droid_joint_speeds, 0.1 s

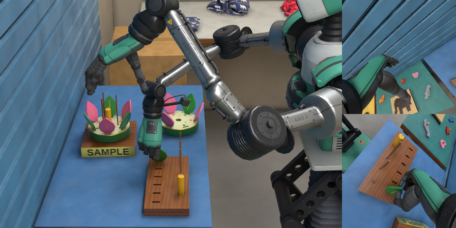R joints 75 38 -90 81 85 -66 -44, 500 -159 878, 1 -41 -91, 8 91 -41, 7, tips 17 31 107, 18 63 108, 6 43 74, -9 40 66, -21 39 60. L joints 91 41 -44 86 59 -104 30, 556 246 1306, 1 0 -100, -100 0 -1, 96, tips 15 12 123, 21 -106 124, 4 -106 125, -13 -107 122, -28 -104 102. Torso joints 335. Base. Camera 396 1381 1831, 3 -88 -47, -100 -3 -1

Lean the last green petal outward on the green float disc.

[-0.01, 0.01, 0.00, -0.01, 0.00, 0.01, -0.01, 0.92, 0.000, 0.000, 0.000, 0.000, 0.000, 0.000, 0.000, 0.000, 0.000, 0.000, 0.000, 0.000, 0.000, 0.000, 0.000, 0.00, -0.01, 0.00, -0.01, 0.00, 0.00, 0.00, 0.00, 0.000, 0.000, 0.000, 0.000, 0.000, 0.000, 0.000, 0.000, 0.000, 0.000, 0.000, 0.000, 0.000, 0.000, 0.000, 0.000, 0.000, 0.000, 0.00]
